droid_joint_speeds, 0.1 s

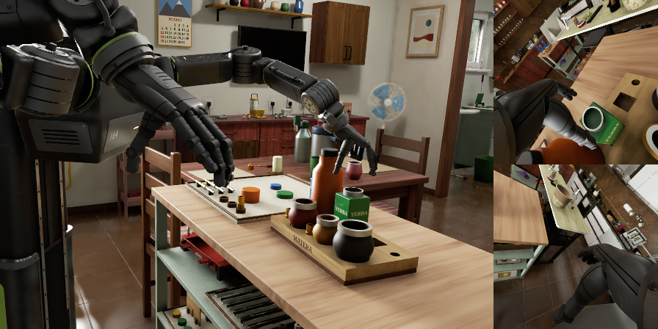R joints 71 115 -56 133 87 -64 35, 355 -424 313, 2 1 -100, 98 -18 1, 81, tips 13 -17 100, 18 95 101, 3 95 102, -10 96 99, -24 93 82. L joints 102 39 -112 90 63 -59 74, 631 193 192, 0 -3 -100, -98 -20 1, 79, tips 13 6 104, 20 -86 105, 6 -85 106, -9 -34 52, -18 -33 47. Torso joints 797. Base. Camera 479 -873 426, -11 97 -21, 99 12 4

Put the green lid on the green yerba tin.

[0.00, 0.00, 0.00, 0.00, 0.00, 0.00, 0.01, 0.00, 0.000, 0.000, 0.000, 0.000, 0.000, 0.000, 0.000, 0.000, 0.000, 0.000, 0.000, 0.000, 0.000, 0.000, 0.000, 0.35, 0.40, -0.02, 0.31, 0.14, -0.31, -0.04, 0.00, 0.000, 0.000, 0.000, 0.000, 0.000, 0.000, 0.000, 0.000, 0.000, 0.000, 0.000, 0.000, 0.000, 0.000, 0.000, 0.001, 0.000, 0.000, 0.00]
